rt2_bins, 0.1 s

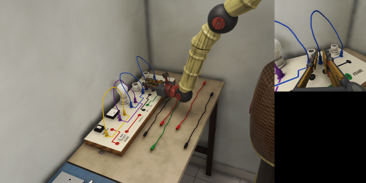R 760 -125 79, 91 -37 -19, -37 -93 0, 19. Base. Camera 145 1004 878, 43 -71 -55, -88 -46 -9

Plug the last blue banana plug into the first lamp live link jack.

0 128 128 128 128 128 128 219 128 128 128
